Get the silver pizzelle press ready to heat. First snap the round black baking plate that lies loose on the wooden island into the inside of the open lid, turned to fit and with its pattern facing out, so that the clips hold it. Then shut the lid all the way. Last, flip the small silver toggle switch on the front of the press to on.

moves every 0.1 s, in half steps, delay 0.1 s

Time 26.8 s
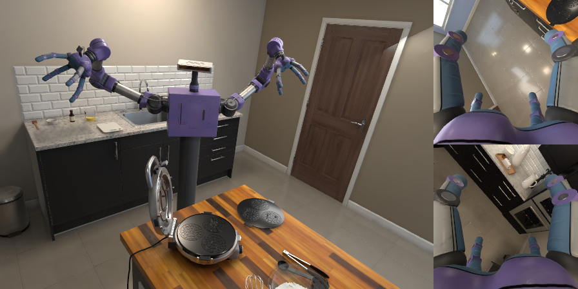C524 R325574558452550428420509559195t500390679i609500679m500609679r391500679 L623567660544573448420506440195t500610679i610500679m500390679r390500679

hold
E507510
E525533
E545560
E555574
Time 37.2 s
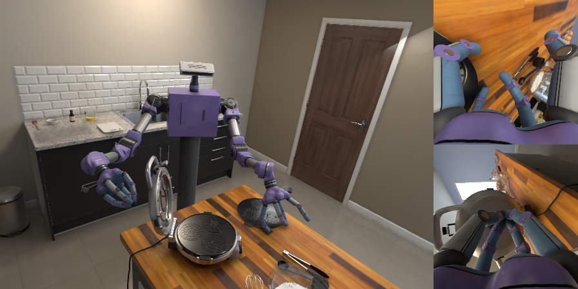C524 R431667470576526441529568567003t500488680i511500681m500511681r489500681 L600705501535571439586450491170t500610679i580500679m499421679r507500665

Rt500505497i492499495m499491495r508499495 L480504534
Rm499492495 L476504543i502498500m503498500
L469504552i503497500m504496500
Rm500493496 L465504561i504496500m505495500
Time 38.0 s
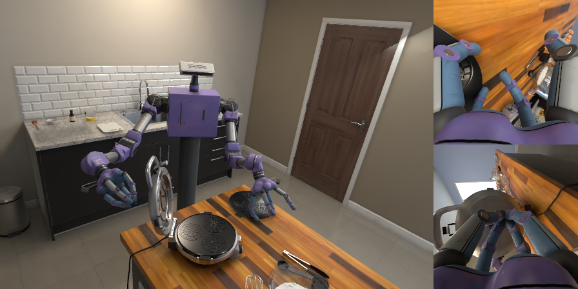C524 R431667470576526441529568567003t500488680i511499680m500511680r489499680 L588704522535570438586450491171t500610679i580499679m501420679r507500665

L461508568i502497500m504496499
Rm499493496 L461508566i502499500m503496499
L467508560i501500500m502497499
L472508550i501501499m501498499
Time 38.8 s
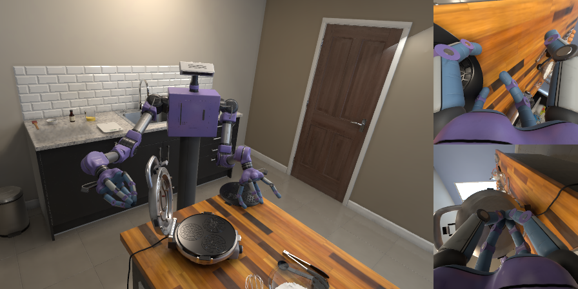C524 R431667470576526441529568567004t500487679i511499680m500511680r489499680 L576705544535571438586450491169t500610679i579501678m499422678r507500665

Rm499494496r506499496 Li505496500m503495501
Li506496501
Ri494500497
Rt500499499i501500499m500501499r499499499 L504494493
Rt500503499i498500499m500498499r502499499 L509480482
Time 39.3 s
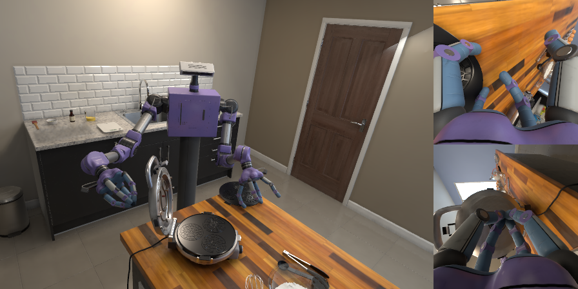C524 R431667470576526441529568567004t500487679i511499680m499511679r489498679 L576705544535571438586450491170t500610679i580500679m500420679r507500665

Rt500503500r503499500 L511454482i498502499m499501499
Rt500503500r503499500 L504430493
R500500500t500504499m500497499 L492444508500502506500i496502500
Rt500501498i499499499m500500499r502499498 L489478510500502508500
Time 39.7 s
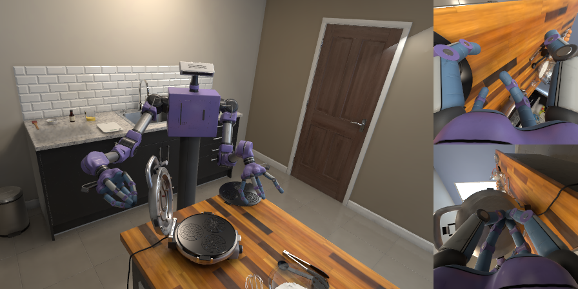C524 R431667470576526441529568567005t500487680i512499680m499512680r488498680 L577694542534571438586450491170t500610679i580500678m500420679r507500665

Rt500503497i496499497m500496497r505499496
Rt500503497
Ri496499497
L497502505499502504500
L485506517501506511500
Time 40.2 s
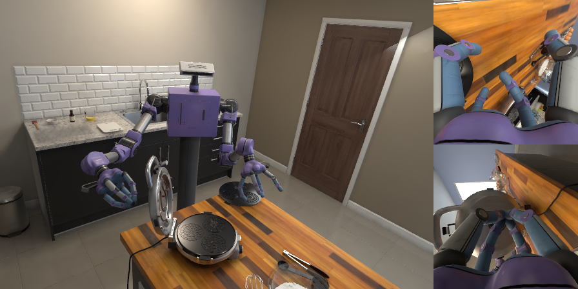C524 R431667470576526441529568567005t500487679i511499679m499511679r489498679 L576693543532572438588453490170t500610679i579500679m500420678r507500665

L471510532503510519500
L454514550503518528500
L441512565504524532500
L434508577508528533500
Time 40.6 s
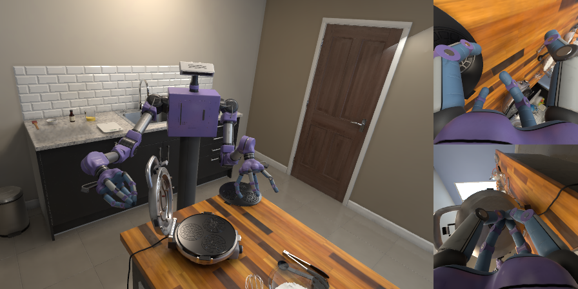C524 R431667470576526441529568567005t500487679i511499679m499511679r489498679 L569695549517576437592465483170t500610679i579500679m500420678r507500665

L430504585509532529500
L428500590510534525500
Rm500496498 L428496597511536522500
L431494604512540516500
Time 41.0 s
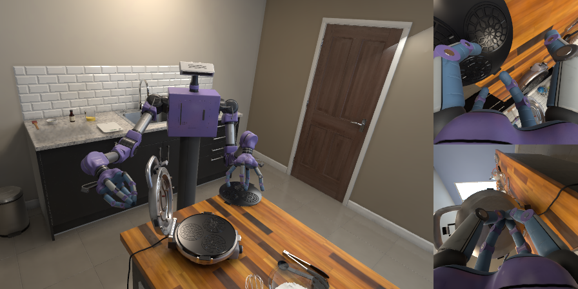C524 R431667470576526441529568567005t500487679i511499679m499511679r489498679 L553696567488579440591485462170t500610679i579500679m500420678r507500665

L434494608513542514500
L437492610511542511500
L446494601511538507500
L459494584509532505500
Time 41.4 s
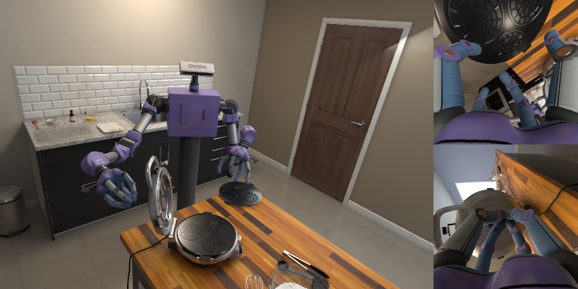C524 R431667470576526441529568567005t500487679i511499679m499511679r489498679 L538694590466581452578496438170t500610679i579500679m500420678r507500665

Rm499496498 L472498557507524504500
Rt500502498r504500498 L488500528
L496500507502504501500
hold
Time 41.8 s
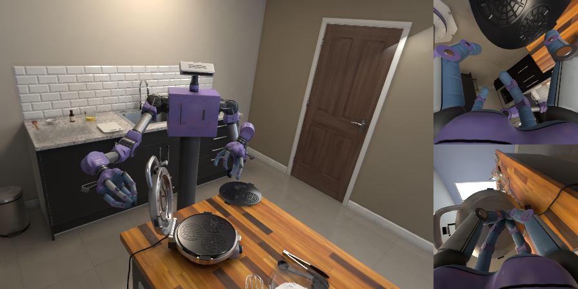C524 R431667470576526441529568567005t500487679i511499679m499511679r489498679 L532694603457582461567500426170t500610679i579500679m500420678r507500665

hold
hold
hold
Li484500500m500493501
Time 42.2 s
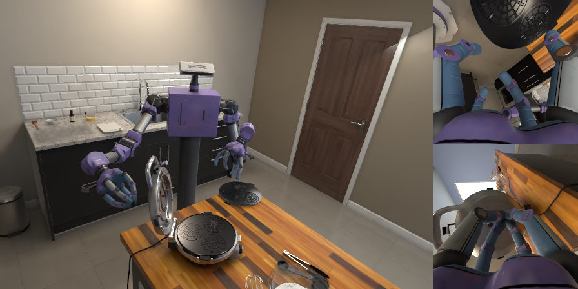C524 R431667470576526441529568567005t500486678i511499678m499511679r489498679 L532694603457582462567500425170t500610679i579500679m500420678r507500665

Li485500500m500487499
Li485500500m500487499
Li488500500m500489499
Li488500500m500492500
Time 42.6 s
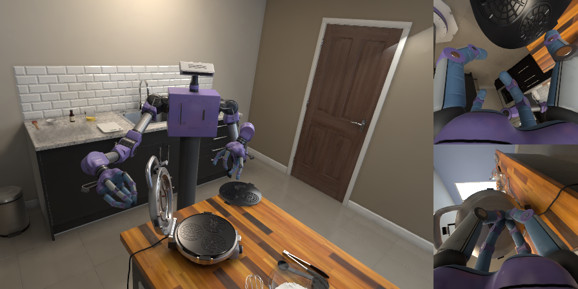C524 R431667470576526441529568567005t500486678i511499678m499511679r489498679 L532694603457582462567500425182t500610679i564500679m500408678r507500665

Li488500500m500494500
Li491500500m500494500
Lm500494500
Lm500494500
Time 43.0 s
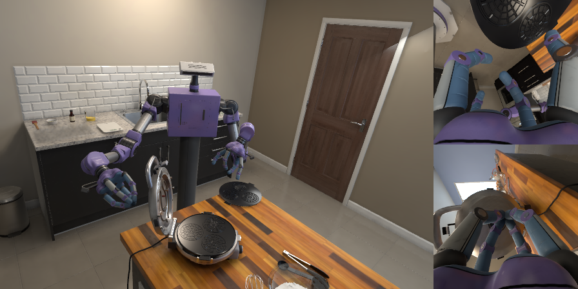C524 R431667470576526441529568567005t500486678i511499678m499511679r489498679 L532694603457582462567500425191t500610679i551500679m500400678r507500665

Lm500494499
Ri496499498 Lm500494499
Lm500494499
Lm500494499
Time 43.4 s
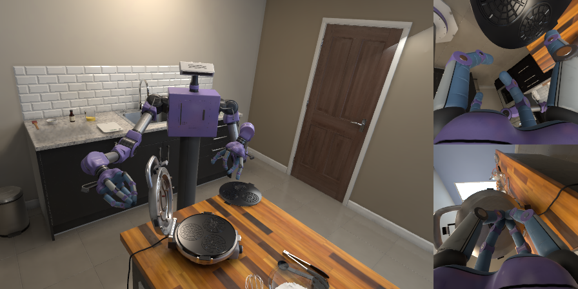C524 R431667470576526441529568567005t500486678i511498678m499511679r489498679 L532694603457582462567500425195t500610679i550500679m500392677r507500665

Lm500494499
Lm500494499
Lm500495499
hold
hold
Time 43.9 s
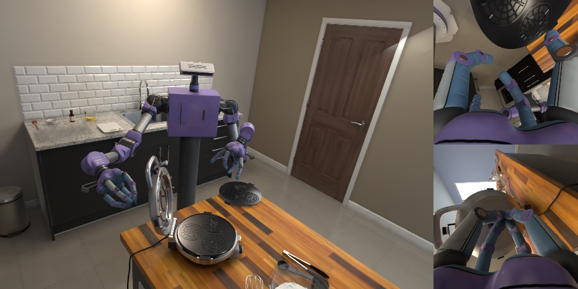C524 R431667470576526441529568567005t500486678i511498678m499511679r489498679 L532694603457582462567500425195t500610679i550500679m500383676r507500665

hold
hold
Rt500503499
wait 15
L498514499497496505500
L495526497492490508500
L493532494487486511500
L492536492484482514500
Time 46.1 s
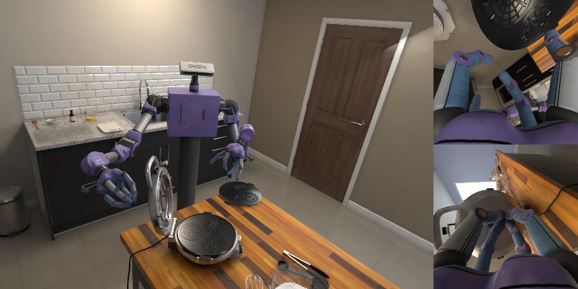C524 R431667470576526441529568567005t500486679i511498679m499511679r489498679 L531696603456580458569500428195t500610679i550500679m500382675r507500665

L492542492481480516500
L490546489479480515500
L491546487479478515500
L494542484479476515500
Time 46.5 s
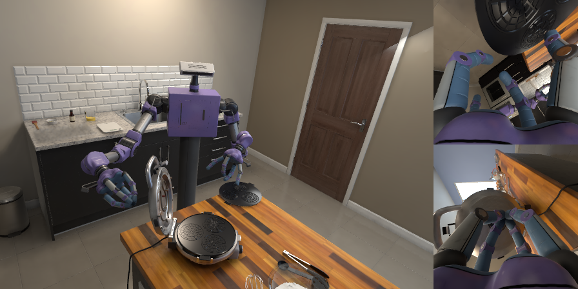C524 R431667470576526441529568567005t500486679i511498679m499511679r489498679 L529705600455569444578500437195t500610679i549500679m500382675r507500665

L497532481477476515500
L503522474478474513500
L508514471481472509500
L508512469486472507500
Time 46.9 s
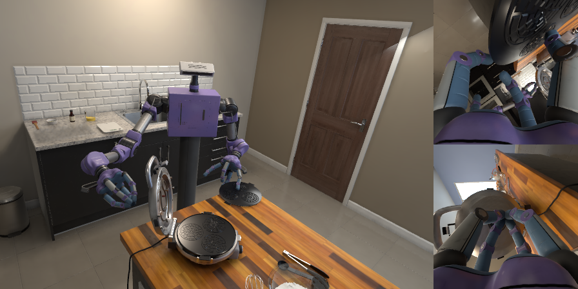C524 R431667470576526441529568567005t500486679i511498679m499511679r489498679 L529711595460555427588500452195t500610679i549500679m500382675r507500665

L508510471493474504500
L506506477498478501500
L504504485498486499500
hold
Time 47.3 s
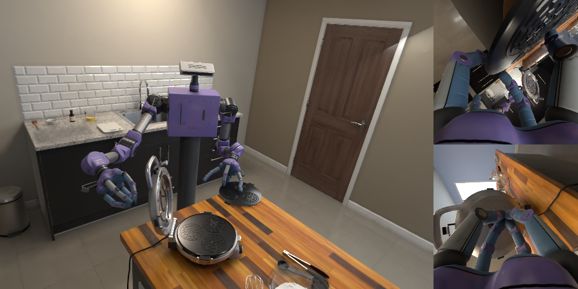C524 R431667470576526441529568567005t500486679i511498679m499511679r489498679 L531713589472549417595500468195t500610679i549500679m500382675r507500665

L502500499500498500500
hold
hold
hold
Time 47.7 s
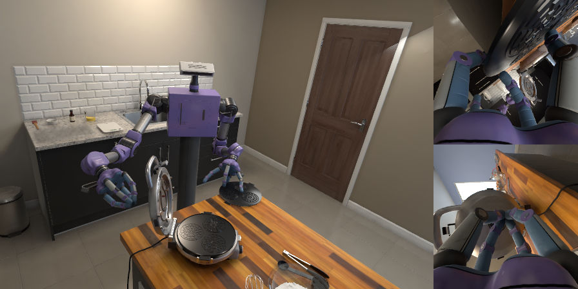C524 R431667470576526441529568567005t500486679i511498679m499511679r489498679 L532713588474549416596500471195t500610679i549500679m500382675r507500665

Li493500502
hold
Li485500495
Li484500495
Li485500495
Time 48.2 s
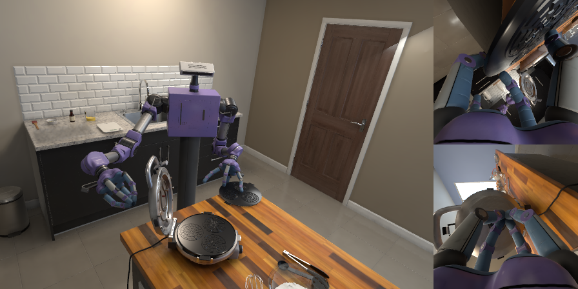C524 R431667470576526441529568567005t500486679i511498679m499511679r489498679 L532713588474548416596500471195t500610679i542500680m500382675r507500665

Li485500494
Rm499496498 L500500500i485500493
hold
hold
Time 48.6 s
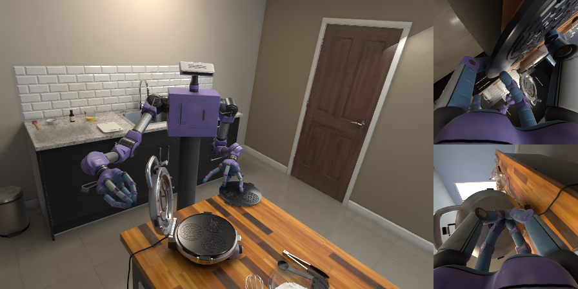C524 R431667470576526441529568567005t500486679i511498679m499511679r489498679 L532713588474548416596500471195t500610679i529500675m500382675r506500665

Rt500503498 Lr501500499
Lr502500498
hold
Lr503500498
Lr504500498
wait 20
Rm500496498
hold
hold
hold
hold
hold
hold
hold
hold
hold
hold
hold
hold
hold
hold
hold
hold
hold
hold
L503486497504498507500
Rm499496498 L506468493508498515500
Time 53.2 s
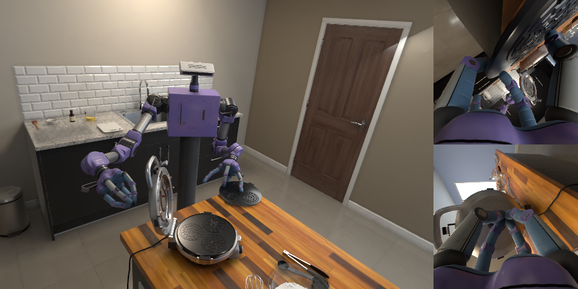C524 R431667470576526441529568567005t500486678i511498678m499511679r489498679 L532713588474548416596501471195t500610679i529500675m500382675r507500665

L509452490513496522500
L512440487515496529500
L516430479518496534500
L523428477519494536500r500500499
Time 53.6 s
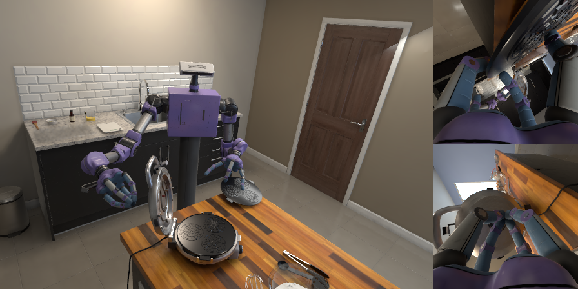C524 R431667470576526441529568567005t500486678i511498678m499511679r489498679 L533702586468551420594521475195t500610679i529500675m500382675r507500665

L528430474519494536500
L533432471517494538500
L537434469516492540500r500500499
L545434464518492542500r501500499
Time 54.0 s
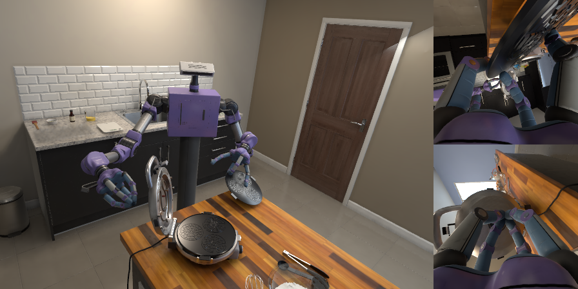C524 R431667470576526441529568567005t500486678i511498678m499511679r489498679 L539687580458551425586548484195t500610679i529500675m500382675r506500665

L552436462519490544500r502501499
L557440459519490546500
L556446455516490548500
L557450451514488547500r501500500
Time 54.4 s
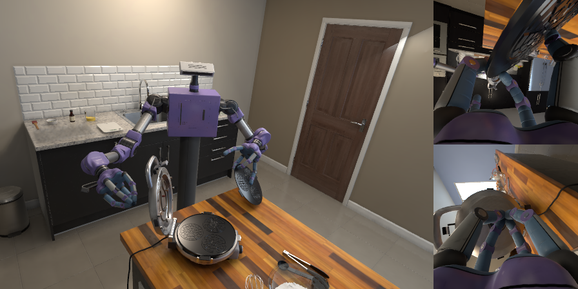C524 R431667470576526441529568567005t500486678i511498678m499511679r489498679 L550673572448546429568573497195t500610679i529500675m500382675r506500665

L554448446514488549500
L548442438512488549500t500498501r502498500
L537434431510488546500r503497499
L522426427508488539500r505496497
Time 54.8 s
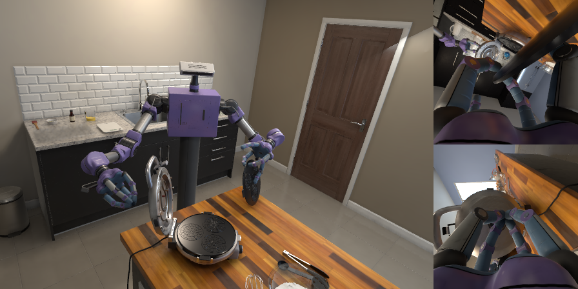C524 R431667470576526441529568567005t500486678i511498678m499511679r489498679 L561661560440535428540591511195t500610679i527501674m500382675r505501667

L504422424508488533500r507495494
L485424424505488526500
Ri496500498 L471430422503490521500
L459436421502490517500
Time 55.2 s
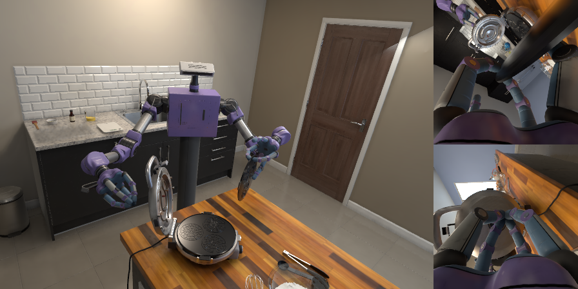C524 R431667470576526441529568567005t500486678i511498678m499511679r489498679 L561645544438525425517597518195t500609679i527500674m500382675r505500666

L447444420501490513500r501500498
L436456421500490508500r502501497
R507498506 L430468421501490504500r504501496
R523494514 L426480422499490502500r507500494
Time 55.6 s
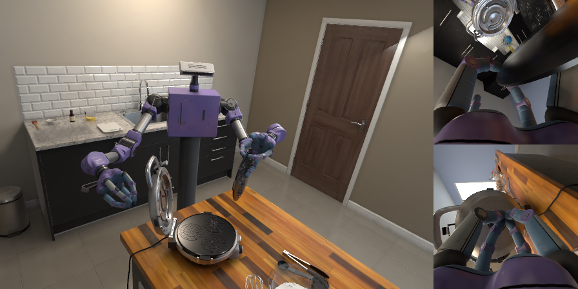C524 R431667470576526441529568567005t500486678i511499678m499511679r489498679 L550634527440520422507598520195t500609679i526502674m500382675r504501666

R536492522 L421488423500490500500r510498493
R543490526 L421492423500492500500r509497494
R543492526 L419494422500492500500
R543492526 L421498423499492502500
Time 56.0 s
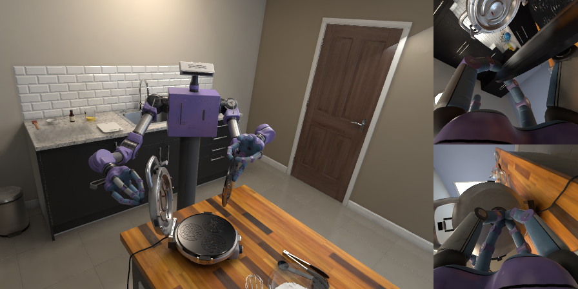C524 R439665475576526440529568567005t500486678i511499678m499511679r489498679 L533631510444520420505598521195t500609679i527502674m500382675r506501665

R541490524 L424504422499494504500
R542488520m500496498 L429508419498496506500
R544486514 L432514415498496508500
R544482508 L434518416499496510500
